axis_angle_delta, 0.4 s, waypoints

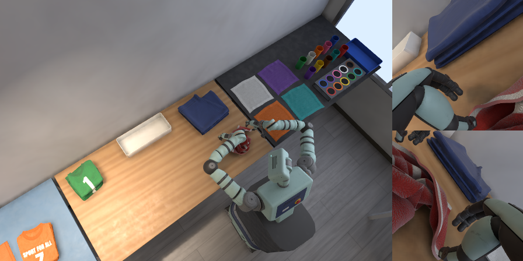R 585 -135 821, 9 4 -100, 90 43 10, 38, tips 13 14 104, 18 64 105, 4 64 105. L 592 79 823, -8 -5 -99, -84 -53 10, 38, tips 13 -14 104, 18 -65 105, 4 -65 105. Base. Camera 130 711 2662, 31 -24 -92, -51 -86 5

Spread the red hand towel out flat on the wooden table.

right position: -0.5 0.6 -3.1; gripper: 3.8; thumb: 0.0 0.0 0.0; index: -0.1 0.0 0.0; middle: 0.0 0.0 0.0
left position: -0.3 -0.1 -2.6; gripper: 3.8; thumb: 0.0 0.0 0.0; index: 0.0 0.0 0.0; middle: 0.0 0.0 0.0
base: 0.0 0.0 0.0
